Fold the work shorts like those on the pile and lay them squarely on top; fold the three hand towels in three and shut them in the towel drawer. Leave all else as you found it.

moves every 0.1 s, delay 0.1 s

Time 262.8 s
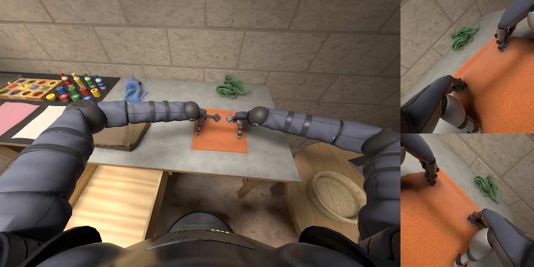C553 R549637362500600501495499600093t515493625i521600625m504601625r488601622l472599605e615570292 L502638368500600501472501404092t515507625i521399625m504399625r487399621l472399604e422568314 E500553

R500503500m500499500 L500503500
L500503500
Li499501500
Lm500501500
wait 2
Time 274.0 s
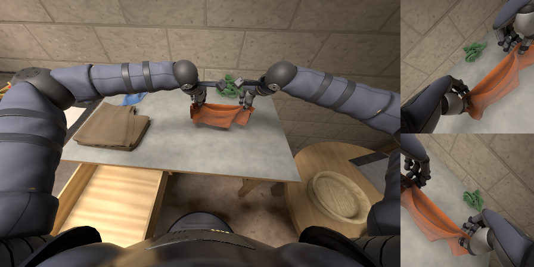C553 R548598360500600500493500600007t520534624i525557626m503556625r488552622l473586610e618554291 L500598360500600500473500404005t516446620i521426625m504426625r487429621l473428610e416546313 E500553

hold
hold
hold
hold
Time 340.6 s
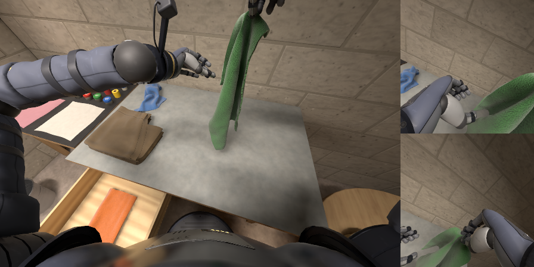C553 R528515339515594530543467584000t516539624i522552626m508549626r487548621l472549610e587493285 L507552350584550521524500403038t515480624i521427625m504427625r488426621l472424609e395543302 E500553

hold
L503502501
L507504501
L511506502
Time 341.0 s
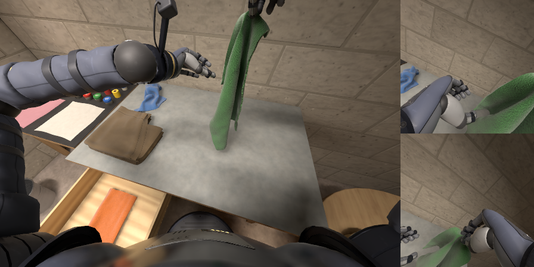C553 R528515339515594530543467584000t516539624i522552626m508549626r487548621l472549610e587493285 L507553350584550521524500403038t515480624i521427625m504427625r488426621l472424609e395543302 E500553

L513507503
L515508504
L516509504
L516509503
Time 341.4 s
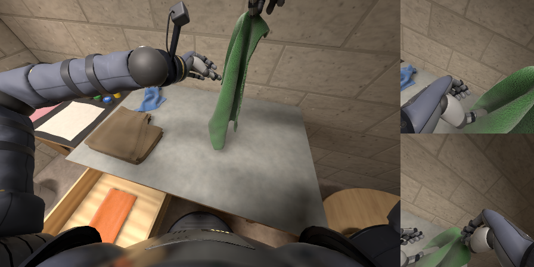C553 R528515339515594530543467584000t516539624i522552626m508549626r487548621l472549610e587493285 L514556351584550520524500403038t515480624i521427625m504427625r488426621l472424609e401546307 E500553

L514507503500500499500
L511506503
L508505501e508501504
L504502500e505498502
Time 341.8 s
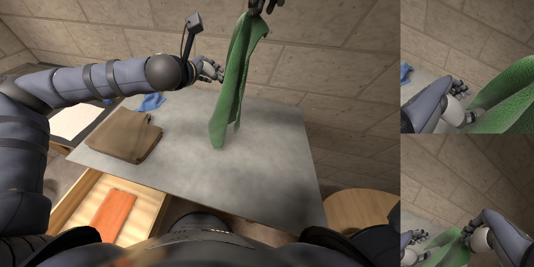C553 R528516339515594530543467584000t516539624i522552626m508549626r487548621l472549610e587493285 L519559353584550520524500403038t515480624i521427625m504427625r488426621l472424609e405548309 E500553

hold
hold
hold
hold
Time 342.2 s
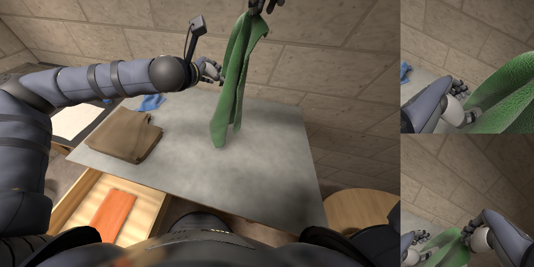C553 R528515339515594530543467584000t516539624i522552626m508549626r487548621l472549610e587493285 L520559353584550520524500403038t515480624i521427625m504427625r488426621l472424609e406547309 E500553

L500500500
hold
hold
hold
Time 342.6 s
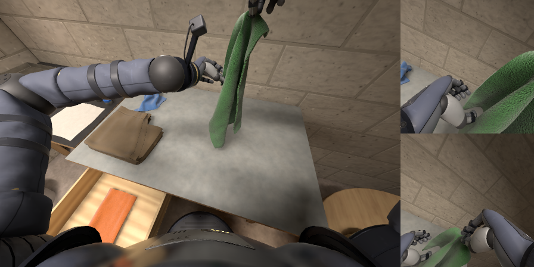C553 R528515339515594530543467584000t516539624i522552626m508549626r487548621l472549610e587493285 L520559353584549520524500403038t515480624i521427625m504427625r488426621l472424609e406547309 E500553

Lt500496500i500505500m500505500r500504500l500504500
hold
Lt500496500i500505500m500505500r500504500l501504500
Lt500497500i500505500m500505500r500504500l501505500
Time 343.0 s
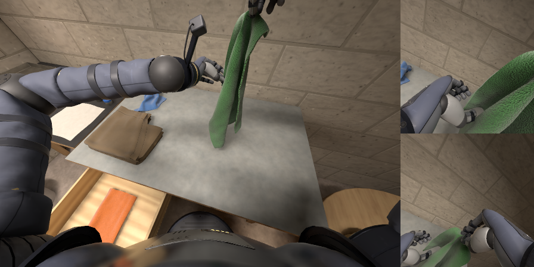C553 R528515339515594530543467584000t516539624i522552626m508549626r487548621l472549610e587493285 L520560353584549520524500403030t515476624i521431625m504431625r488429621l472428609e406547309 E500553

Lt500497500i500505500m500505500r500504500l500505500
Lt500497500i500505500m500505500r500504500l500505500
Lt500497500i500505500m500505500r500504500l500505500
Lt499497500i500505500m500505500r500504500l500506500
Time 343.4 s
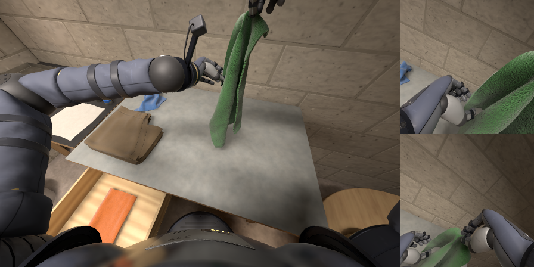C553 R528515339515594530543467584000t516539624i522552626m508549626r487548621l472549610e587493285 L520560353584549520524500403021t516473624i521437625m504437625r488434621l472434610e406547309 E500553

Lt499496500i500505500m500505500r500504500l500506500
Lt500496500i500505500m500505500r500504500l500506500
Lt500496500i500505500m500505500r500504500l500506500
Lt500496500i500506500m500505500r500504500l500506500
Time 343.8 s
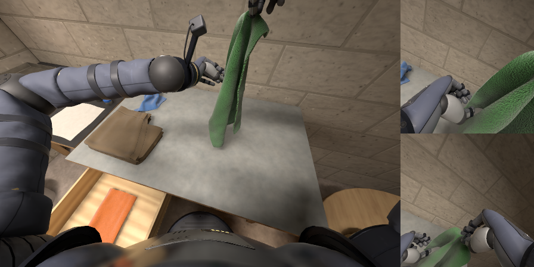C553 R528515339515594530543467584000t516539624i522552626m508549626r487548621l472549610e587493285 L520560353584549520524500403010t515468624i521444626m504444625r488440621l472442610e406547309 E500553

Lt500496500i500506500m500505500r500504500l500506500
Lt500496500i500506499m500505500r500504500l500506500
Lt500496500i500506498m500505500r500504500
Lt500495500m500505500r500504500l501503499
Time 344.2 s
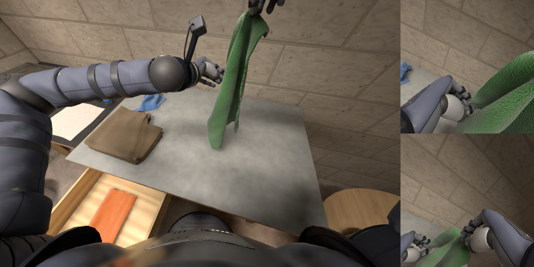C553 R528515339515594530543467584000t516539624i522552626m508549626r487548621l472549610e587493285 L520560353584549520524500403001t515465625i521449626m504450626r488445621l472449610e406547309 E500553

Lt500494500r500504500
Lt501492498m500503499r500507500
Lt502478492i498511496m501507496
Lt504467485i497518492m502510494
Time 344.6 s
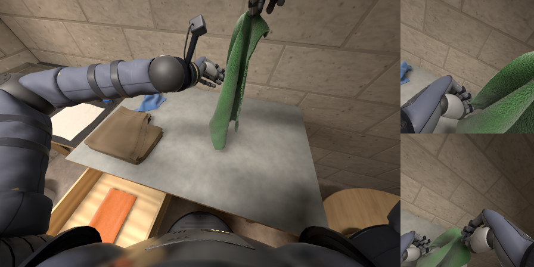C553 R528515339515594530543467584000t516539624i522552626m508549626r487548621l472549610e587493285 L520560353584549520524500403000t515465626i522450626m503452627r488450622l473451609e406547309 E500553

Lt505464482i498520491m502511494
hold
Lt504464482i497519491
hold
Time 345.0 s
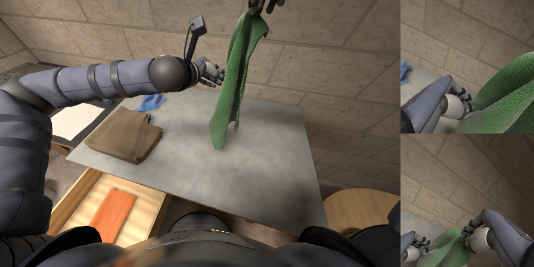C553 R528515339515594530543467584000t516539624i522552626m508549626r487548621l472549610e587493285 L520559353584549520524500403000t514463625i521451625m502454625r488454621l473451609e406547309 E500553

hold
hold
hold
hold
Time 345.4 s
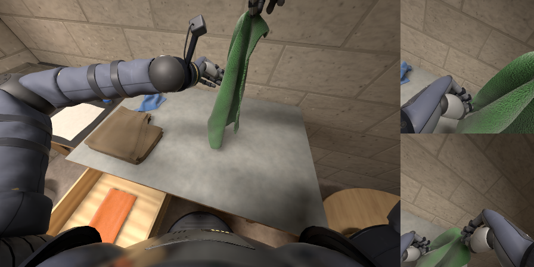C553 R528515339515594530543467584000t516539624i522552626m508549626r487548621l472549610e587493285 L520560353584549520524500403000t515463625i521451625m503454625r488454621l473451609e406547309 E500553

hold
hold
hold
hold
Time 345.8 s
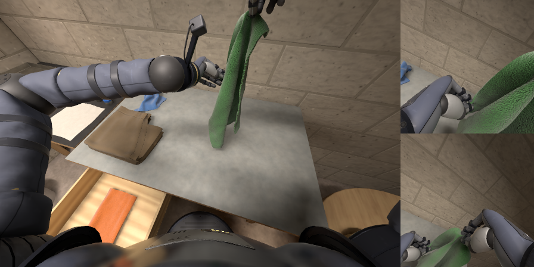C553 R528515339515594530543467584000t516539624i522552626m508549626r487548621l472549610e587493285 L520560353584549520524500403000t515463625i521451625m503454625r488454621l473451609e406547309 E500553

hold
hold
hold
R501501500500498500500e503498497 L494498501500501502500
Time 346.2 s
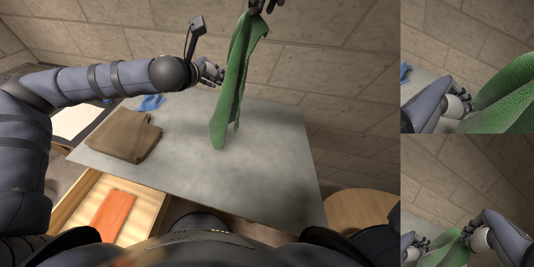C553 R528515339515594530543467584000t516539624i522552626m508549626r487548621l472549610e587493285 L520560353584549520524500403000t515463625i521451625m503454625r488454621l473451609e406547309 E500553

R501502500500497500500e506498494 L488495502500502503500
R502503500500495500500e508499493 L481492502499503505500
R502503500500494500500e510501493 L477490502499504506500
R503504501500493500500 L474488502499504507500
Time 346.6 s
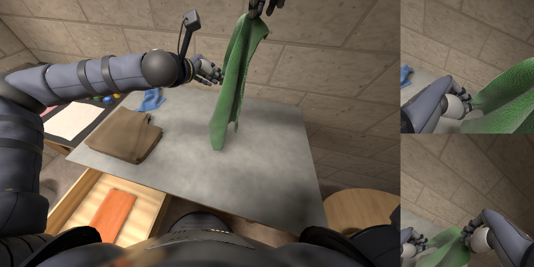C553 R528516339514594530539467586000t516539624i522552626m508549626r487548621l472549610e589492283 L515558353583553518521500402000t515463625i521451625m503454625r488454621l473451609e402544307 E500553

R504505501500493500500 L474487501499504507500
R504506502499492500500 L476486500499504508500
R504506502499492501500 L478485499499504509500
R505507501500492502500 L480484497501504510500
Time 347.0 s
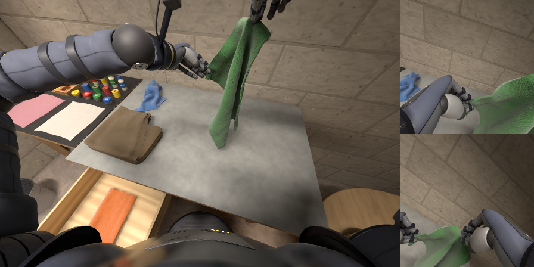C553 R530519340510595531528467590000t516539624i522552626m508549626r487548621l472549610e596496282 L503552353577563512515501401000t515463625i521451625m503455625r488454621l473451609e393537299 E500553

R506507501500492502500 L481482496503503512500e492480488
R505507501499492502500 L482481494503503514500
R505507501499491503500 L483480493503503514500
R506508502499491503500 L484481493504503514500
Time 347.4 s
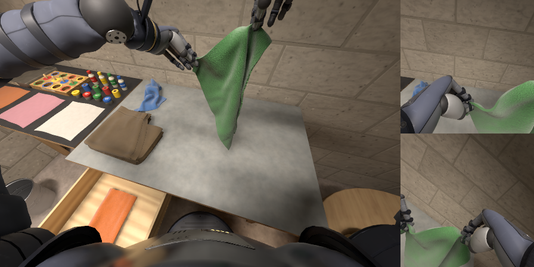C553 R531522341503595531518469593000t516539624i522553626m508549626r487548621l472549610e603501282 L494545352564576511509506401000t515462625i521451625m503455625r488454621l473451609e391529295 E500553

R506509502499492503500 L486481493504502514500
R505509502499492503500 L487482493504502513500
R505508502499492503500 L489483492504503513500m502508495
R505507502499492503500 L489484493504503513500
